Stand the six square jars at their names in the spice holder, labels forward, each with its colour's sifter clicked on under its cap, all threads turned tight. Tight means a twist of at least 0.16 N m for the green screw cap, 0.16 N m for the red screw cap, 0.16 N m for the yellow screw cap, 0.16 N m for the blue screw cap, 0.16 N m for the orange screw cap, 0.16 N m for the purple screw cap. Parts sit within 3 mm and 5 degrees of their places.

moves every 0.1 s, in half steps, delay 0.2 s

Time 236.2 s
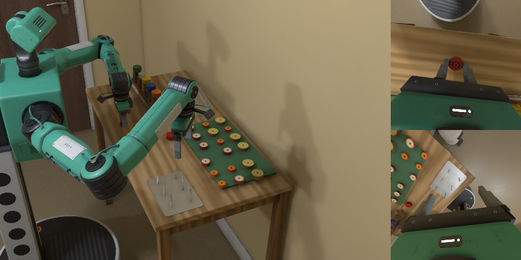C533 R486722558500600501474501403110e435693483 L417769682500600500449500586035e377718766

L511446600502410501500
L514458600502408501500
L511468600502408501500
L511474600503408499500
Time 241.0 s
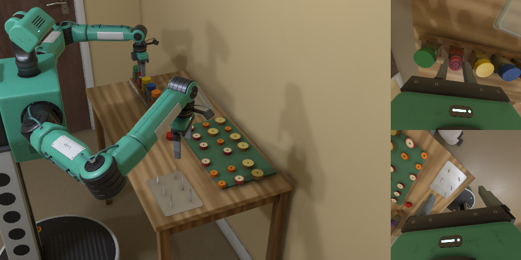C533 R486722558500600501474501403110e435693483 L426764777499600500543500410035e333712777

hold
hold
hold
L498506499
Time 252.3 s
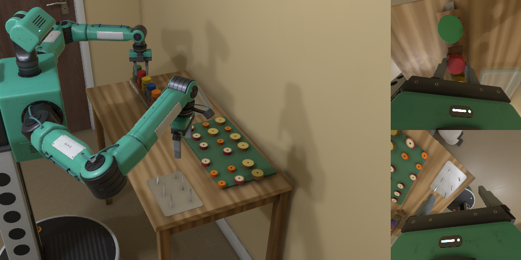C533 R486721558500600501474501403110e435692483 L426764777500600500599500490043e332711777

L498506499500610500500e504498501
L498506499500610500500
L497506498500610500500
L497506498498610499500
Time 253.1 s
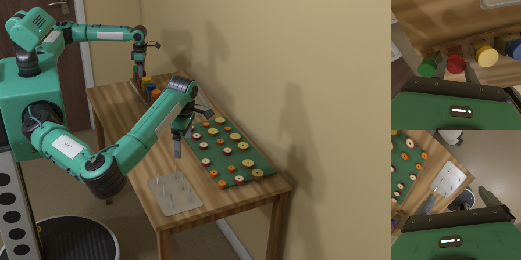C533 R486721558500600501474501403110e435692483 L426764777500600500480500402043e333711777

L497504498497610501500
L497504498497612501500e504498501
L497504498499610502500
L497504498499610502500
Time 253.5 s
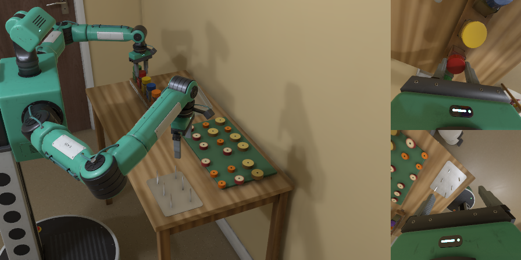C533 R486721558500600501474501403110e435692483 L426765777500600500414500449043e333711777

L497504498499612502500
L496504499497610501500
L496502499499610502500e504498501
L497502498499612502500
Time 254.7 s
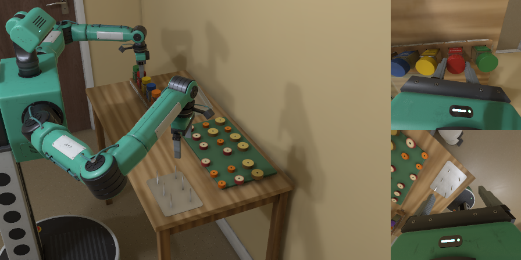C533 R486721558500600501474501403110e435693483 L426765777500600500482500598043e332710778

L498502499501488503500
L498500499502452501500
L497496498500412500500
L496496499500394500500
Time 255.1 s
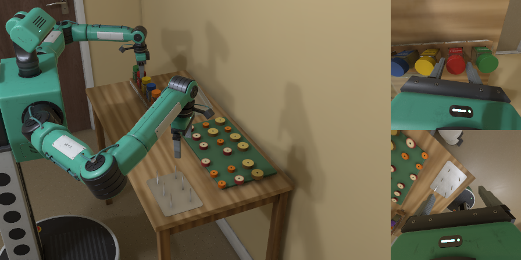C533 R486721558500600501474501403110e435693483 L426765777499600500473500596053e333711777

L497498501500392500500
L498500499500392500500e504496501
L498498499500390500500
L498496499502390501500
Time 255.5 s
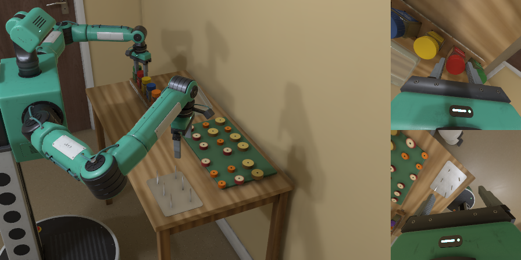C533 R486721558500600501474501403110e435693483 L425765777499600499408500539053e332711777

L498498499502392501500
L501500498500392500500
L498498499500390500500e504498501
L498498499500392500500
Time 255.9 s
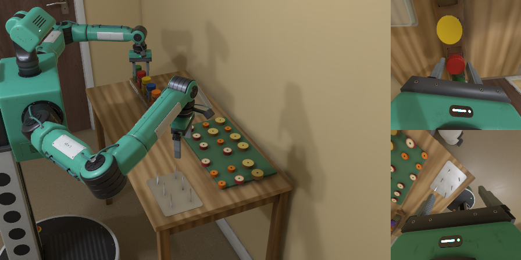C533 R486721558500600501474501403110e435692483 L425765777499600500405499468053e333711777

L498498499500392500500
L498498499500390500500
L498498499500390500500e504498501
L498498499500392500500
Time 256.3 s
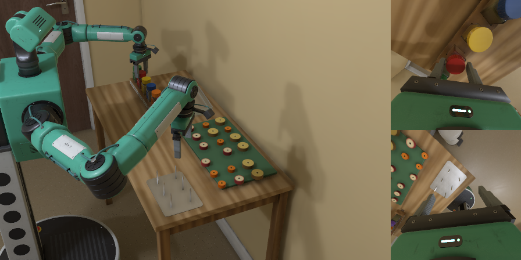C533 R486721558500600501474501403110e435692483 L425765777500600499460499408053e332711777

L498498499502392501500
L498498499502390501500
L498498499500390500500e504496501
L498498499500392500500
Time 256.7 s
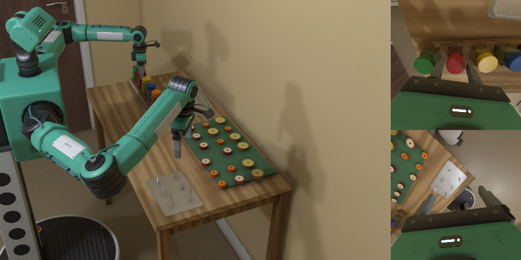C533 R486721558500600501474501403110e435692483 L426765777500600500551500414053e333711777

L498498499500392500500
L498500499500396500500
L497498501500408500478
L498498499500442500500
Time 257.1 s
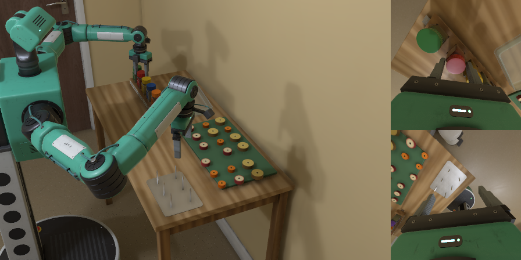C533 R486721558500600501474501403110e435692483 L426765776500600500595500469053e333711777

L498498499500484500500
L498498499500540500500e502494501
L498498499500586500500
L498498499500606500500
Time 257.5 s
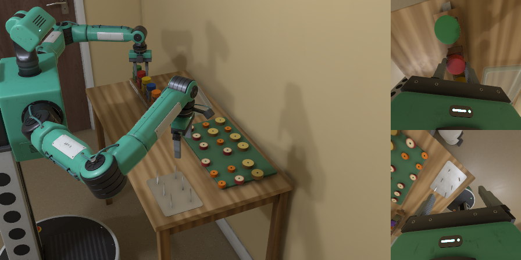C533 R486721558500600501474501403110e435692483 L426765777500600499600500498044e333711777

L498498499498610499500
L497498498498608499500
L497498498498608499500e502496501
L498498496500610500500
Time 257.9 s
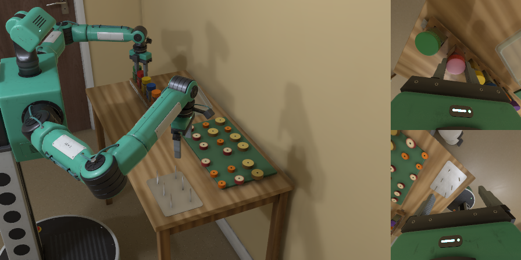C533 R486721558500600501474501403110e435692483 L426765777500600500569500427044e332711777

L499498497500610500500
L499498497497610501500
L498496499497608501500
L498496496498608499500e502494501
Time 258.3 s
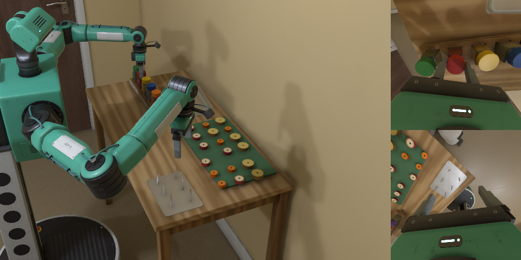C533 R486721558500600501474501403110e435693483 L426765777500600500492500400044e333711777

L498496496498610499500
L497496498500608500500
L497496498499608502500
L497496498499610502500
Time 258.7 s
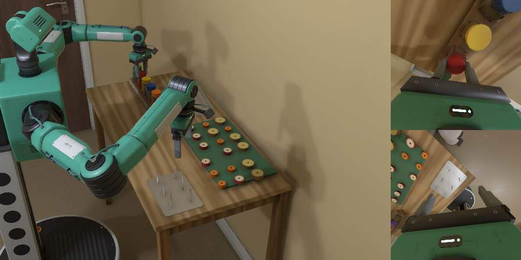C533 R486721558500600501474501403110e435693483 L426765777500600500421500439044e332711777

L497496498499610502500e509494501
L497496498499608502500
L497496498499608502500
L497498498499610502500
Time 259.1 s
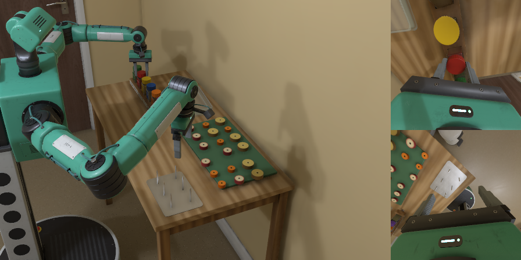C533 R486721558500600501474501403110e435693483 L426765777500600500402500517044e332710777

L497496498499602502500
L497496498499566502500
hold
hold
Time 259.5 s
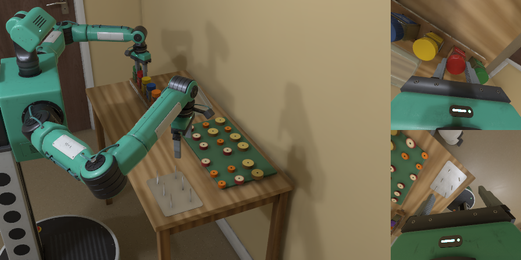C533 R486721558500600501474501403110e435693483 L426765777499600499438500579044e333711777

hold
hold
L498498499501508498515
hold
L498496499
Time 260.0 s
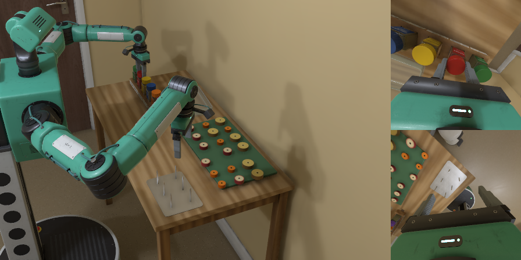C533 R486721558500600501474501403110e435693483 L425765777499600499442500582056e333711777

hold
hold
hold
L498480499
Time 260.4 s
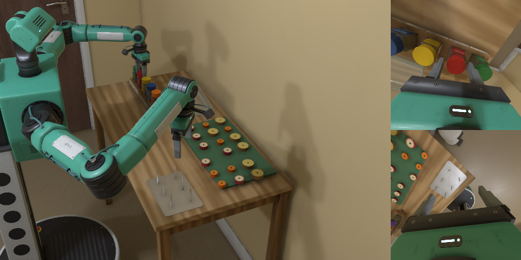C533 R486721558500600501474501403110e435693483 L426765777500600500444500583059e333711777

L497458498
L493428493500502500500
L484404484500504500500e501476498
L470394470500510500500e488474499
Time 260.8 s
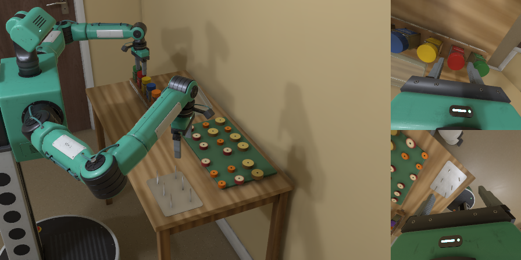C533 R486721558500600501474501403110e435693483 L425756776500600500445500583059e332710778

L456406455502514501500e481480499
L445434445499516502500e474490499
L444464444499518502500e467496499
L456486458499514502500
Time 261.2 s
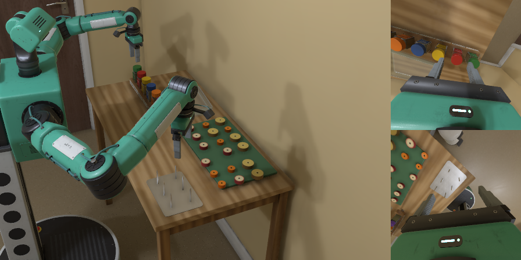C533 R486721558500600501474501403110e435693483 L417737767500600500453500588059e327705777

L473496472499510502500
L486500485
hold
hold
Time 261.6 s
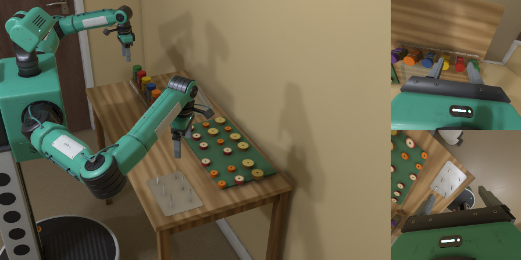C533 R486721558500600501474501403110e435692483 L410735760499600500460500592059e323705777

hold
hold
hold
hold
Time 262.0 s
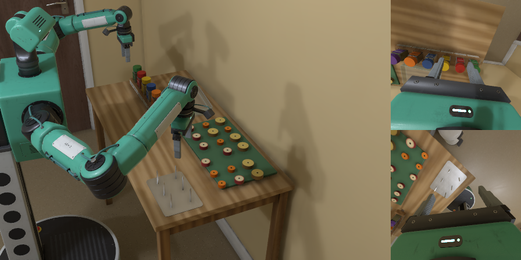C533 R486721558500600501474501403110e435693483 L410735760499600500460500592059e323705777

hold
hold
hold
hold
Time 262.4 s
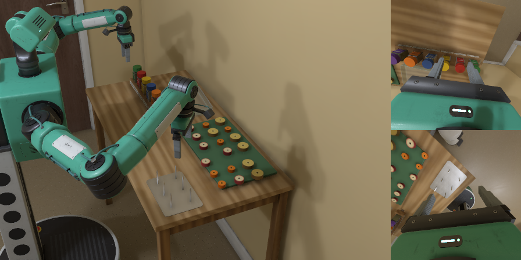C533 R486721558500600501474501403110e435693483 L410735760499600500460500592059e323705777

done
